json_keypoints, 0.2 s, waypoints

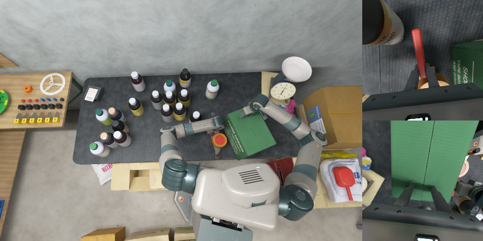R 594 -120 1007, 6 4 -100, -55 83 0, 59. L 477 69 796, 0 0 -100, 53 -85 0, 22. Base. Camera 34 193 2279, 31 9 -95, 23 -97 -2
{"right": {"points": [587.3, -124.1, 1126.7, 616.0, -152.4, 1007.0, 572.4, -86.9, 1007.0]}, "left": {"points": [477.2, 69.0, 916.1, 488.1, 51.4, 796.0, 465.9, 87.0, 796.1]}, "base": [0.0, 0.0, 0.000]}

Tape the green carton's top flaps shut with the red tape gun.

{"right": {"points": [586.6, -124.3, 1118.0, 615.3, -152.2, 998.3, 571.8, -87.1, 998.3]}, "left": {"points": [477.4, 69.8, 916.3, 482.1, 61.4, 796.3, 471.8, 78.5, 796.3]}, "base": [0.1, 0.1, 0.000]}
